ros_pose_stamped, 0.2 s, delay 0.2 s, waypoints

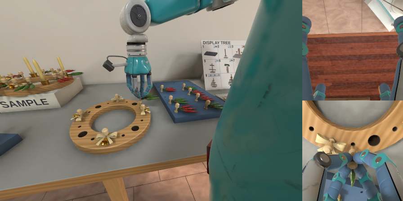R 364 -311 82, -1 -1 -100, 40 -92 0, 8, tips 0 -11 122, 10 0 123, 0 10 123, -11 0 123. L 304 347 339, 0 0 -100, 0 -100 0, 126, tips 0 73 123, 73 0 123, 0 -73 123, -73 0 123. Base. Head -53 29. Camera 132 -72 236, 53 -70 -48, -80 -61 0
right_pose: {position: {x: 0.3640, y: -0.3112, z: 0.0823}, orientation: {x: 0.979, y: 0.206, z: -0.007, w: 0.002}}
right_gripper: {position: 0.0079}
right_thumb: {thumb_x: 0.0000, thumb_y: -0.0108, thumb_z: 0.1224}
right_index: {index_x: 0.0103, index_y: 0.0000, index_z: 0.1229}
right_middle: {middle_x: 0.0000, middle_y: 0.0105, middle_z: 0.1227}
right_ring: {ring_x: -0.0109, ring_y: 0.0000, ring_z: 0.1225}
left_pose: {position: {x: 0.3036, y: 0.3466, z: 0.3385}, orientation: {x: 1.000, y: 0.000, z: -0.001, w: 0.000}}
left_gripper: {position: 0.1261}
left_thumb: {thumb_x: 0.0000, thumb_y: 0.0727, thumb_z: 0.1231}
left_index: {index_x: 0.0728, index_y: 0.0000, index_z: 0.1231}
left_middle: {middle_x: 0.0000, middle_y: -0.0728, middle_z: 0.1231}
left_ring: {ring_x: -0.0728, ring_y: 0.0000, ring_z: 0.1231}
base: {forward: 0.0000, left: 0.0000, turn_left: 0.000}
head: {pan: -0.921, tilt: 0.499}

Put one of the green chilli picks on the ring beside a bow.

right_pose: {position: {x: 0.3639, y: -0.3110, z: 0.0648}, orientation: {x: 0.979, y: 0.205, z: -0.013, w: 0.005}}
right_gripper: {position: 0.0000}
right_thumb: {thumb_x: 0.0000, thumb_y: 0.0008, thumb_z: 0.1155}
right_index: {index_x: -0.0073, index_y: 0.0000, index_z: 0.1120}
right_middle: {middle_x: 0.0000, middle_y: -0.0073, middle_z: 0.1119}
right_ring: {ring_x: 0.0067, ring_y: 0.0000, ring_z: 0.1118}
left_pose: {position: {x: 0.3043, y: 0.3471, z: 0.3388}, orientation: {x: 1.000, y: 0.000, z: 0.000, w: 0.000}}
head: {pan: -0.914, tilt: 0.499}
